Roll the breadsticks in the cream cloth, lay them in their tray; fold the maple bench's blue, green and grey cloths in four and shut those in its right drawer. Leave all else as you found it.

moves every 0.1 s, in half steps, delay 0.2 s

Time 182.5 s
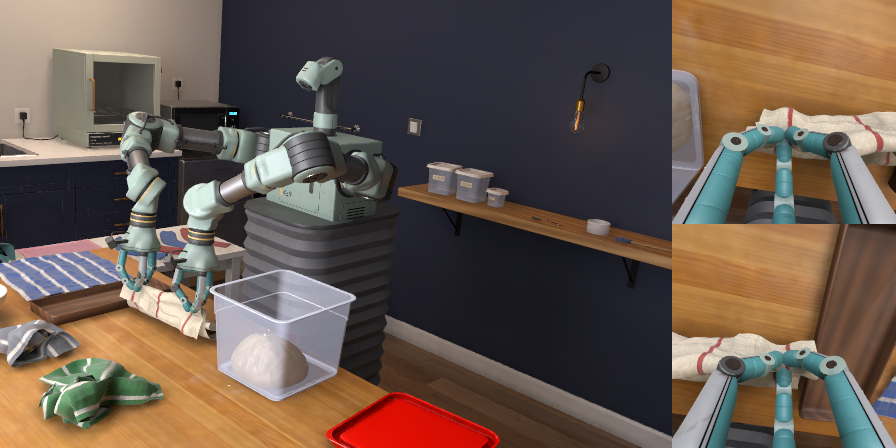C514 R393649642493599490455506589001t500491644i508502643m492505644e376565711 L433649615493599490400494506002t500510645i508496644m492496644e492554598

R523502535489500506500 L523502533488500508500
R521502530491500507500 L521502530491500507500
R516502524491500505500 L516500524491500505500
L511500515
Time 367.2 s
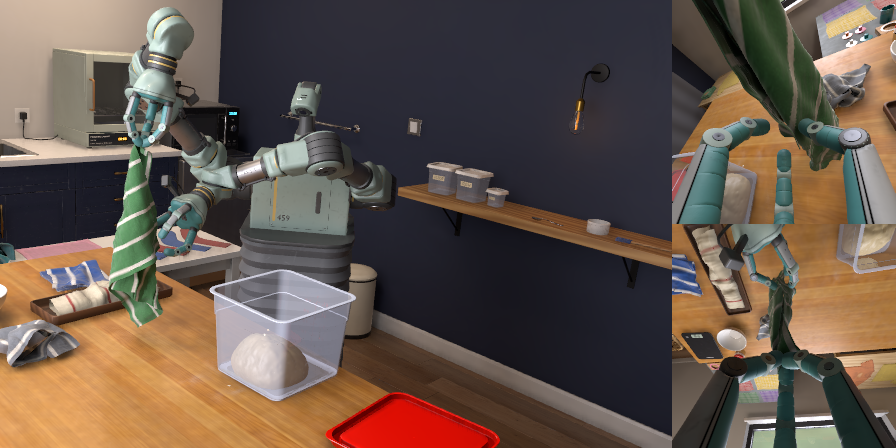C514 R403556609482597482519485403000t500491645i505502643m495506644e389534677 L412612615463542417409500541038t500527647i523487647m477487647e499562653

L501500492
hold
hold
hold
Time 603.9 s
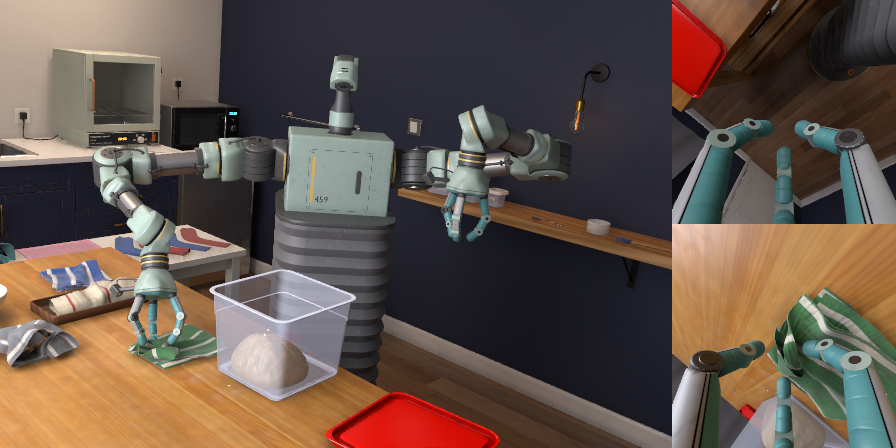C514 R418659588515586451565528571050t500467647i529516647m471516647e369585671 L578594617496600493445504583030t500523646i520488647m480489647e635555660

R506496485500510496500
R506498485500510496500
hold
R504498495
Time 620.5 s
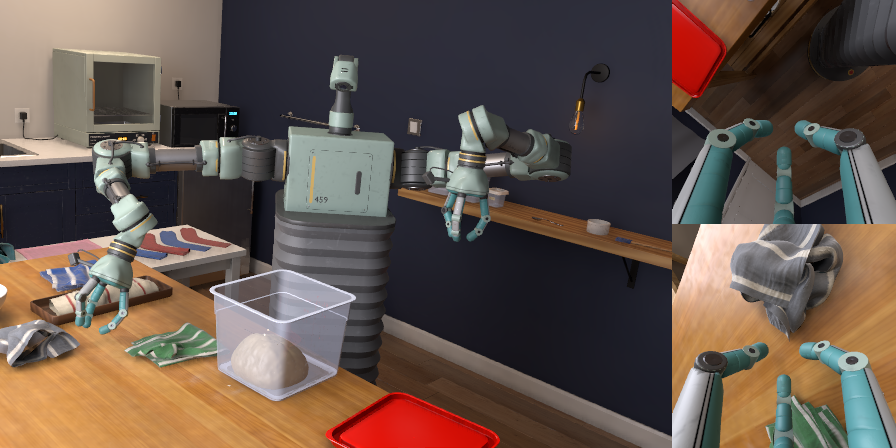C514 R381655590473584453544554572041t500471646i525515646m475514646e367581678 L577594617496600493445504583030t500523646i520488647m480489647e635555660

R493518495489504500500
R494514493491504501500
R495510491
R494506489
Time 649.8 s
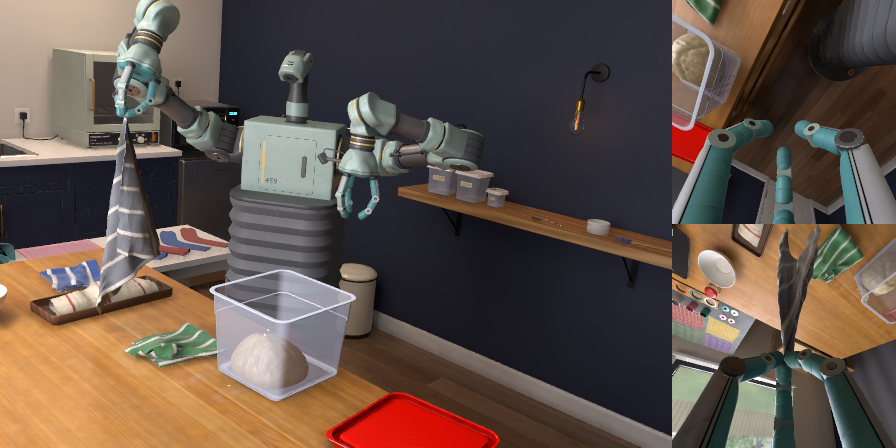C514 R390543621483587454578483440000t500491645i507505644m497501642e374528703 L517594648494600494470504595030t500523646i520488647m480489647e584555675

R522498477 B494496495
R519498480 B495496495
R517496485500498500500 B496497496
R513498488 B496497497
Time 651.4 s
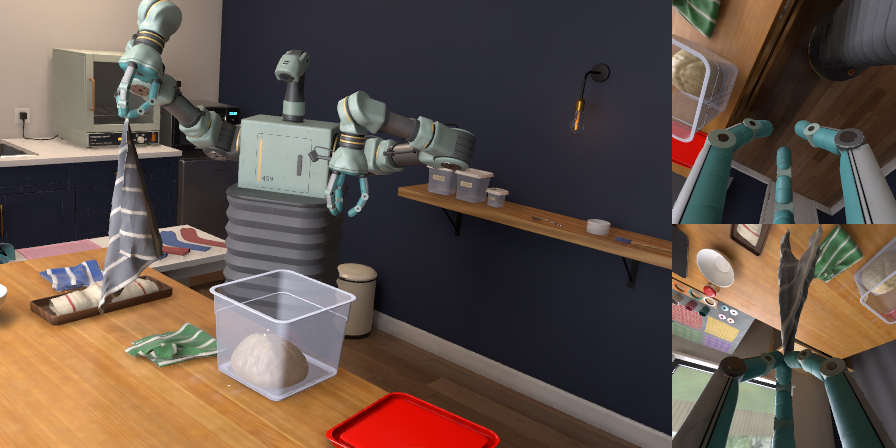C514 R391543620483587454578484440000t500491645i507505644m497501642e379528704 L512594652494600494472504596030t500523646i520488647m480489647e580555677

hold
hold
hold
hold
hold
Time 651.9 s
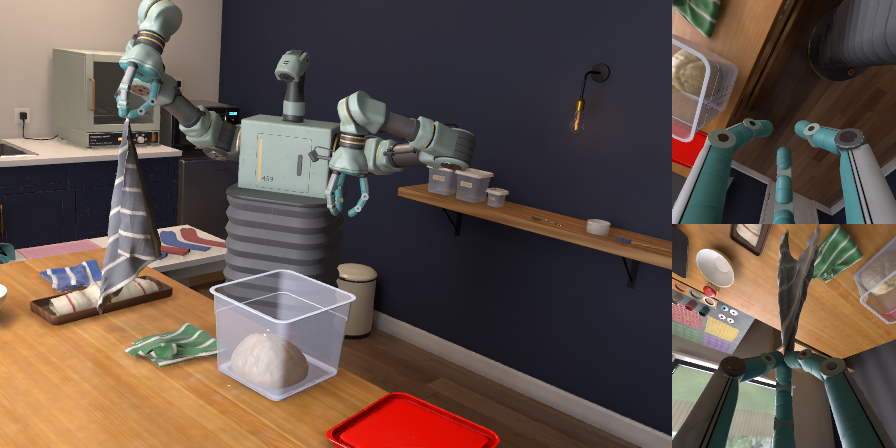C514 R391543620483587454578484440000t500491645i507505644m497501642e379528704 L512594652494600494472504596030t500523646i520488647m480489647e580555677

hold
L486500503499504502500t500501500m499499500
L472502506498506506500t500502500i502499500m498499500
L456504508494510509500
L444506510494512510500t500502500i502499500m498499500
L434508510492516514500
L426510512492518516500t500502500i502499500m498499500
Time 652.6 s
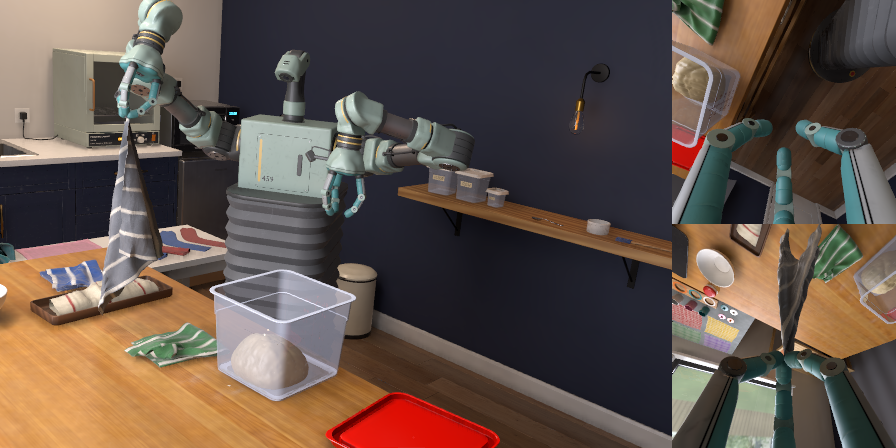C514 R391543620483587454578484440000t500491645i507505644m497501642e379528704 L508595652491599493475505597034t500525646i522488647m478488647e577556675

L419510513489520517500m499499500
L413510513487520516500t500502500i502499500m498499500
L409512513486520518500m499499500
L407512513486522518500t500502500i502499500m498499500
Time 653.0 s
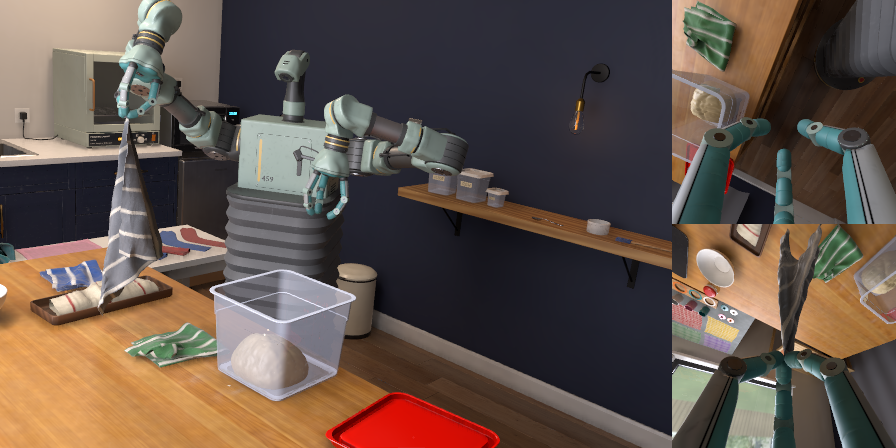C514 R391543620483587454578484440000t500491645i507505644m497501642e379528704 L496597653482598489485508598038t500527646i523487647m477487647e572559670

L408514511486522518500t500502500
L410514510484522517500t500502500i502499500m498499500
L413514508484522519500
L416516505484522519500t500501500
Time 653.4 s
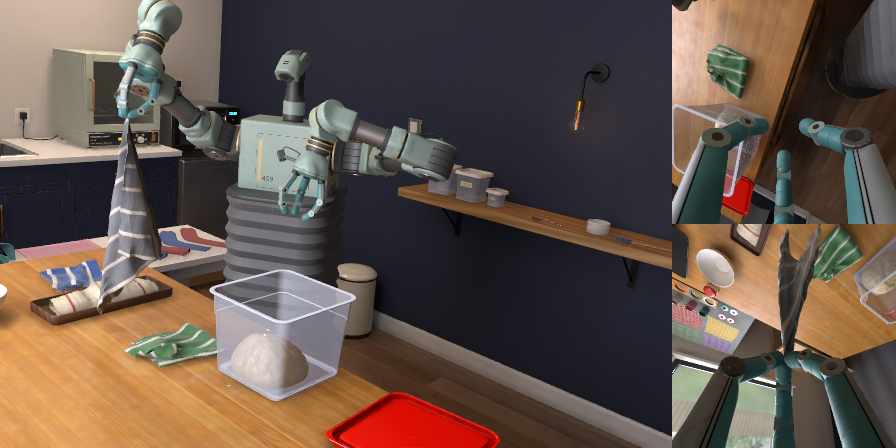C514 R391543620483587454578484440000t500491645i507505644m497501642e379528704 L480599654471594484495515599042t500529647i525486647m475486647e564563665

L419516504484520519500
L422516501484520519500
L425518500484522519500e464548483
L425520500481522520500e463552485
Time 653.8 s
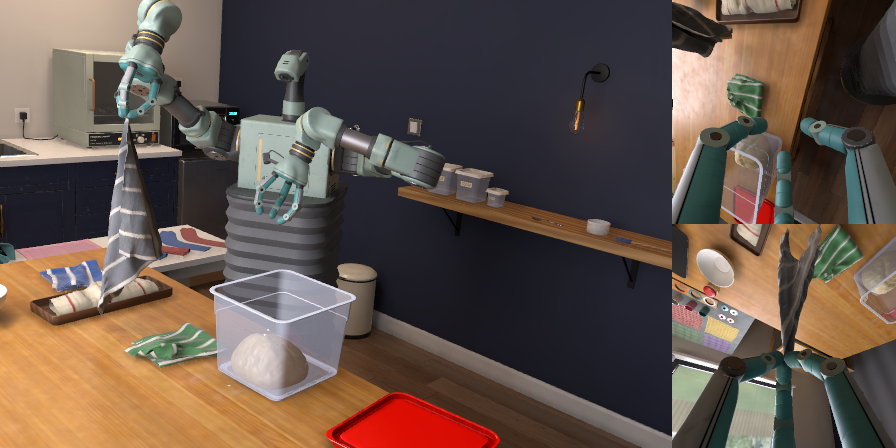C514 R391543620483587454578484440000t500491645i507505644m497501642e379528704 L467602654460589480505524597045t500530647i526485647m474485647e557567662

L423522499480522522500e465556486
L422522497479522522500e466558489
L422522495478522523500
L425524494478522523500
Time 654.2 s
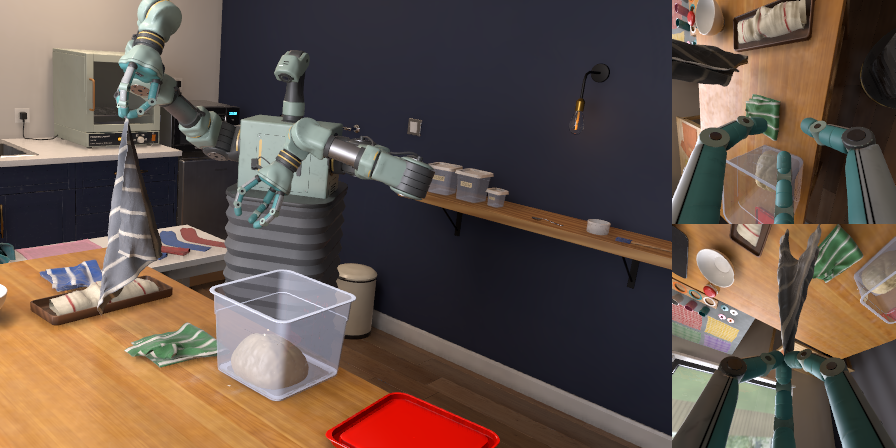C514 R391543620483587454578484440000t500491645i507505644m497501642e379528704 L454605653448582477513535593045t500530647i526485647m474485647e551575659

L425524494476520523500
L428524493477518521500
L429524494477518519500
L435524491477516519500
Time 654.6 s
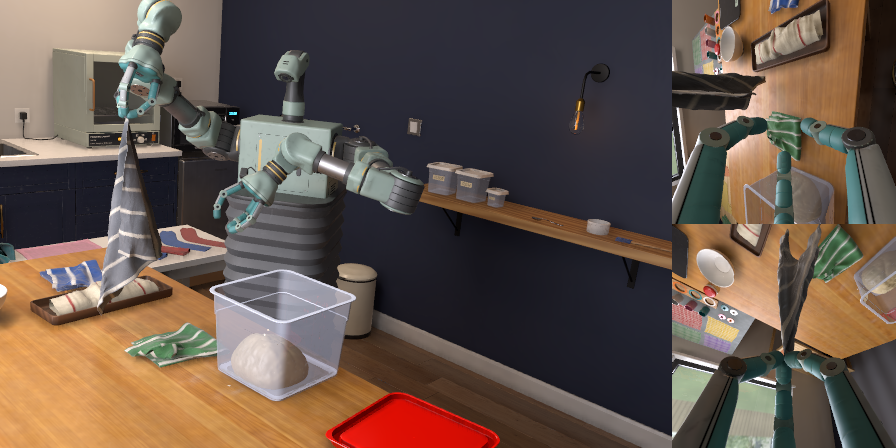C514 R391543620483587454578484440000t500491645i507505644m497501642e379528704 L441609651436572474519548586045t500530647i526485647m474485647e545584658

L437524490478514517500
L442522490481512516500
L444520489481510514500
L445520487482508512500
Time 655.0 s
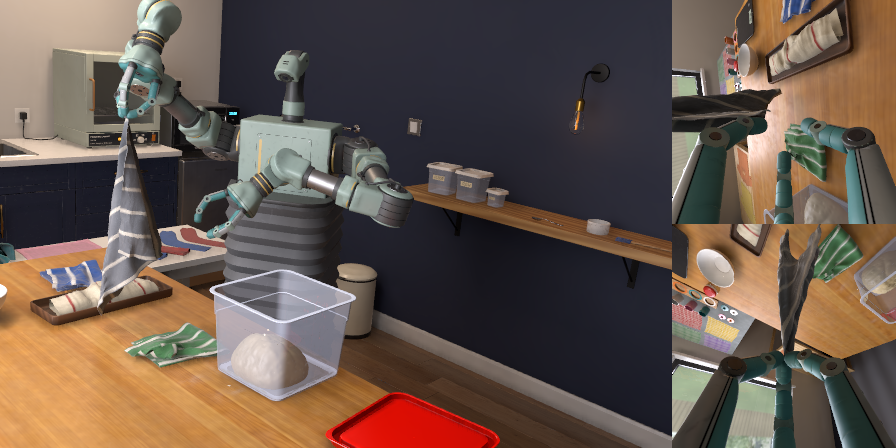C514 R391543620483587454578484440000t500491645i507505644m497501642e379528704 L430613649427562472521560577045t500530647i526485647m474485647e540593658

L448520486483508510500
L448520484483508510500
L453518483486506509500
L457518485486506509500
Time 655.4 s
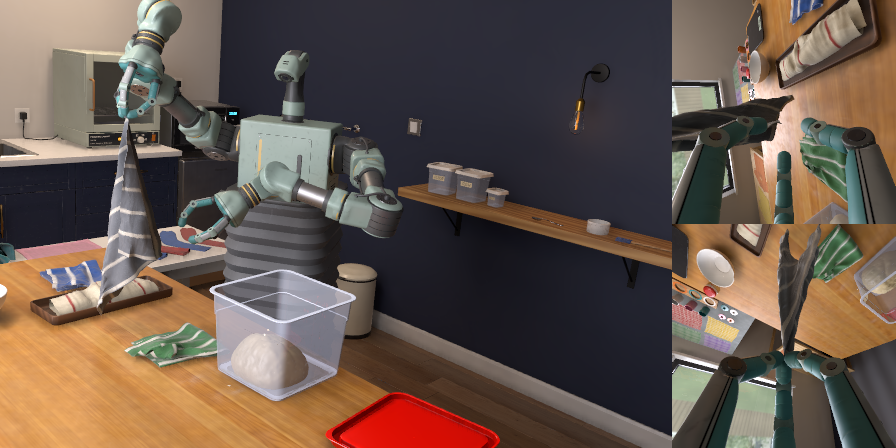C514 R391543620483587454578484440000t500491645i507505644m497501642e379528704 L421616646421554470520569570045t500530647i526485647m474485647e535599659

L463514490489504506500
L473510492491504505500
L483504495494502504500
hold
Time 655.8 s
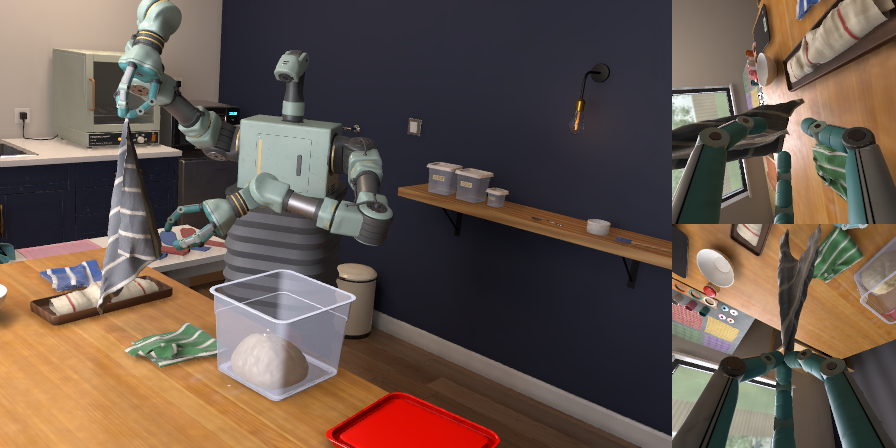C514 R391543620483587454578484440000t500491645i507505644m497501642e379528704 L414619643418548469520574564045t500530647i526485647m474485647e530603660

hold
hold
hold
hold
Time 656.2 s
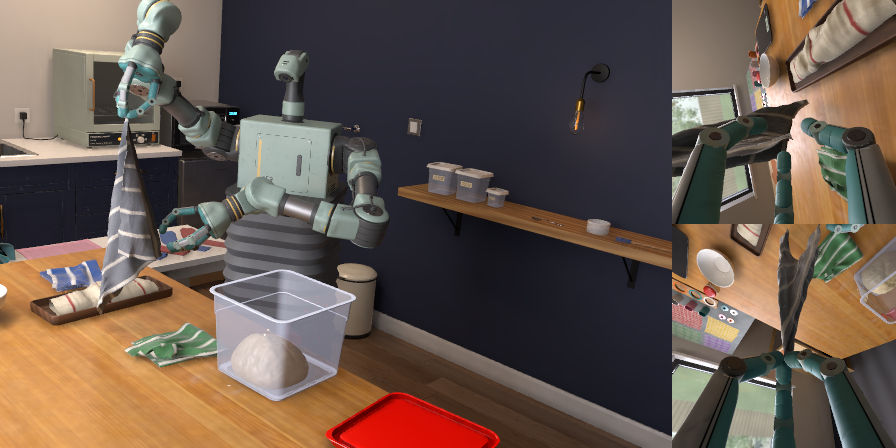C514 R391543620483587454578484440000t500491645i507505644m497501642e379528704 L412620643417547468519576562045t500530647i526485647m474485647e530604660

L503498503
L506498502
hold
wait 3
L498498499
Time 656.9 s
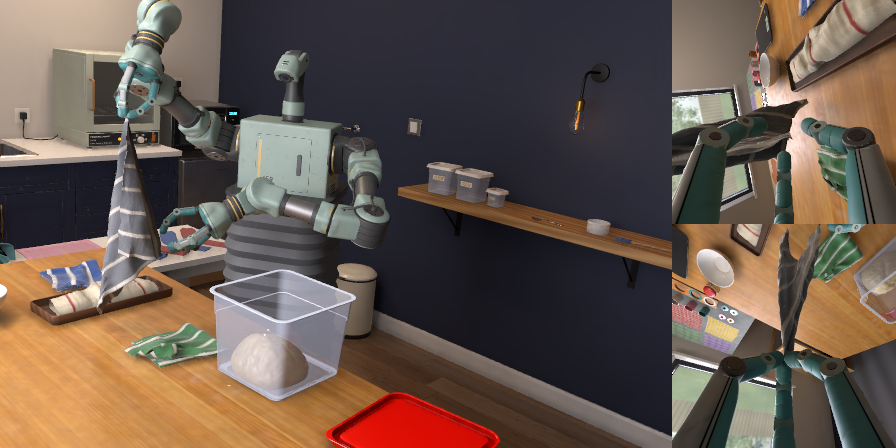C514 R391543620483587454578484440000t500491645i507505644m497501642e379528704 L412620643417547468519576562045t500530647i526485647m474485647e530604660

L495500496
L490502494
L490502492
L488502491
L490502492
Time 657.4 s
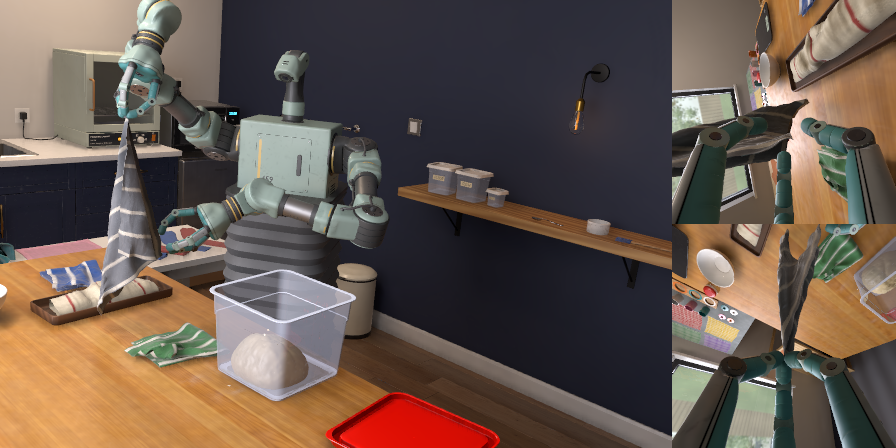C514 R391543620483587454578484440000t500491645i507505644m497501642e379528704 L411620641417547468519576562045t500530647i526485647m474485647e529604660

L490502492
L490504492
L490504492
L490504492i499500500m501500500
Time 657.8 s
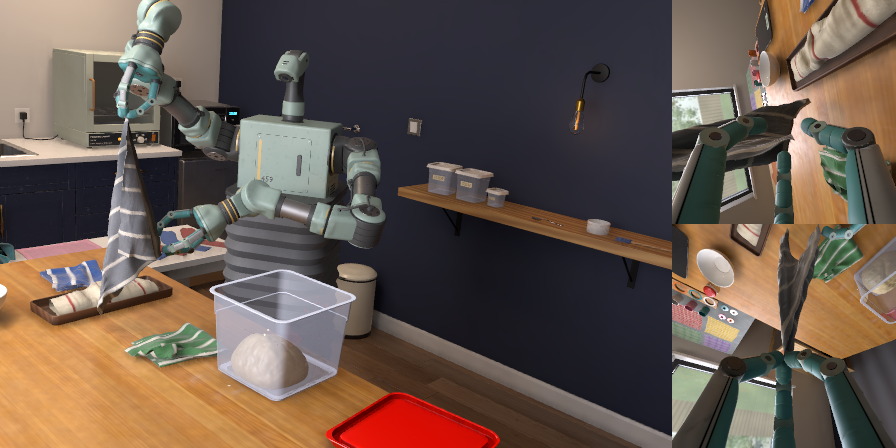C514 R391543620483587454578484440000t500491645i507505644m497501642e379528704 L409621640417547468519576562045t500530647i526485647m474485647e527604660

L493502491t500496499i494503498m506503498
L495500491t500497500i497502500m503502500
L497498492i497502499m503502499
L498498493t500494499i493504498m507504498
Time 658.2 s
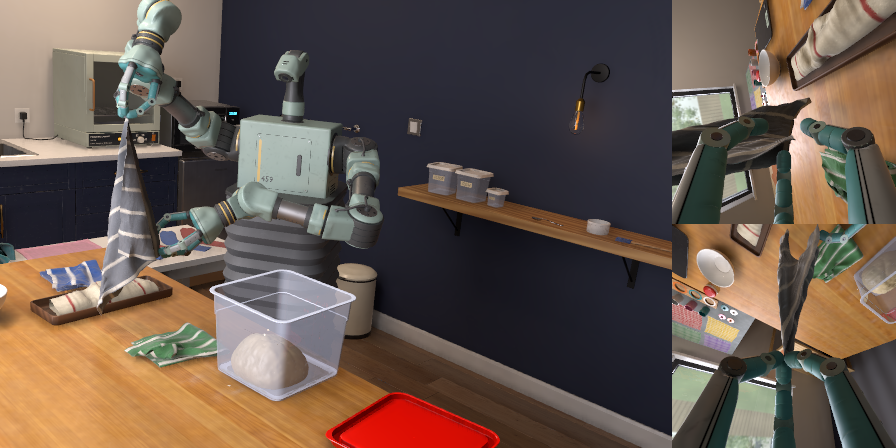C514 R391543620483587454578484440000t500491645i507505644m497501642e379528704 L407622638417547468519576562038t500528646i523487646m477487646e526604660

L498498493t500498500i499500500m501500500
L498498493t500497499i496502499m504502499
L498498493t500499501i500500502m500500502
L498498493t500497501i498501501m502501501
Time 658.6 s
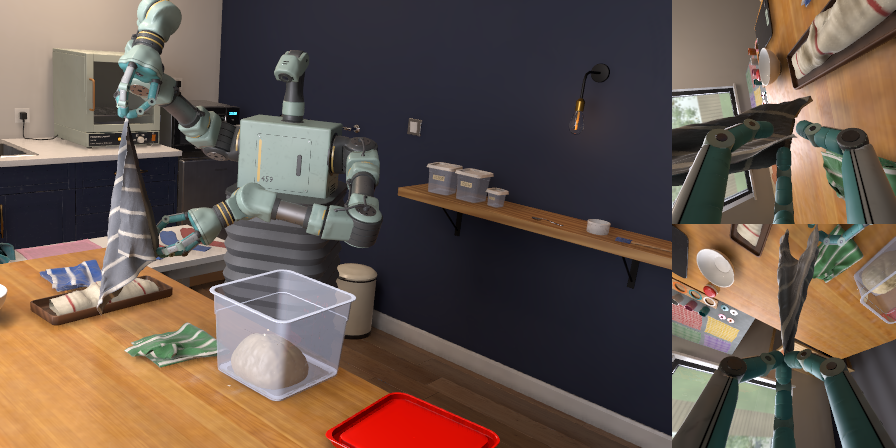C514 R391543620483587454578484440000t500491645i507505644m497501642e379528704 L407622636417547468519576562031t500524646i520488645m480488645e525604660

L498498493t500497501i498502501m502501501
L498498493t500495500i496503500m504502500
L498498493t500495500i496503500m504502500
L498498493t500498499i498501499m502501499
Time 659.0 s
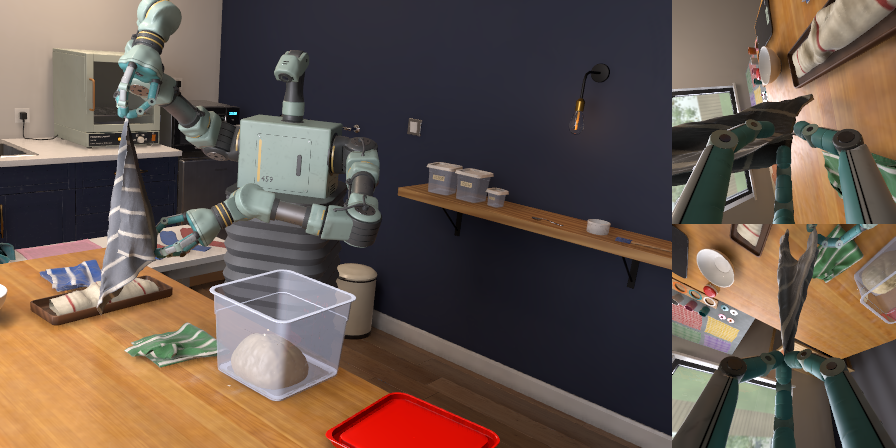C514 R391543620483587454578484440000t500491645i507505644m497501642e379528704 L406622635417547468519576562024t500520647i517490647m483490646e525604660

Lt500493497i492505496m508505496
Lt500489495i486508493m514508493
Lt500488495i485508492m515509492
Lm510506495
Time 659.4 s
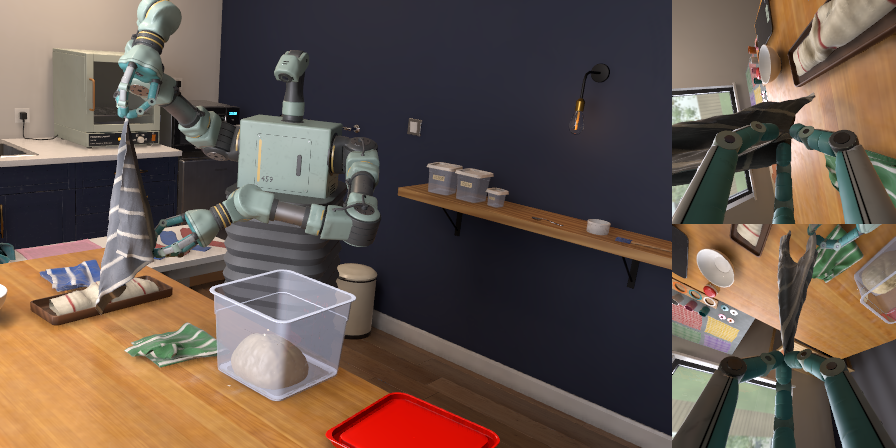C514 R391543620483587454578484440000t500491645i507505644m497501642e379528704 L406623633417547468519576562006t500512644i509495643m491495643e524603660

Lt500494497
Lt500494497i490505495m508504496
hold
hold
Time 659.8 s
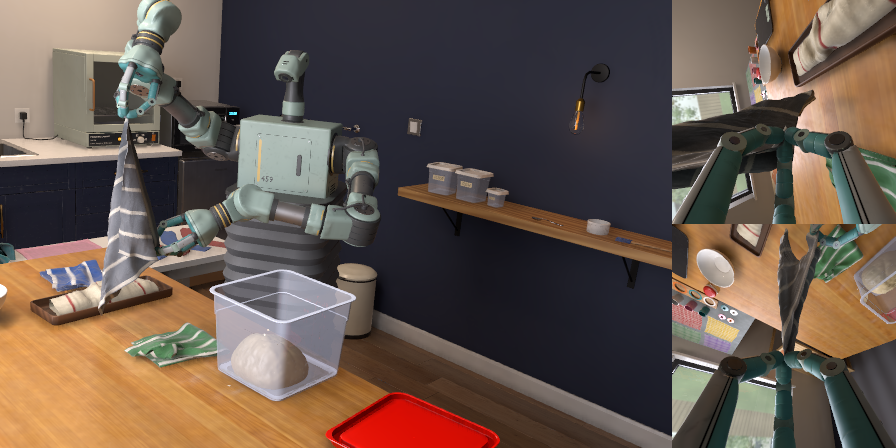C514 R391543620483587454578484440000t500491645i507505644m497501642e379528704 L406623633417547468519576562001t500509643i508497643m494497642e524603660

Lt500494497m509504495
hold
Li489505494
hold
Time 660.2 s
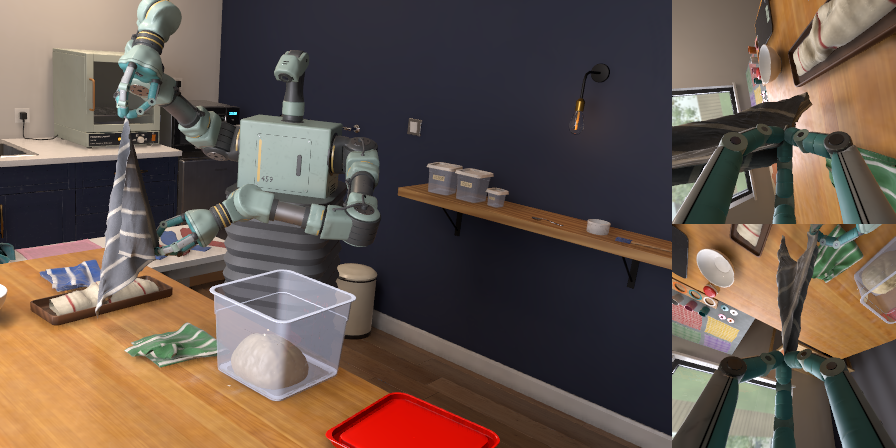C514 R391543620483587454578484440000t500491645i507505644m497501642e379528704 L406623633417547468519576562000t500509643i508497643m493497643e524603660

hold
hold
Lt500493497
hold
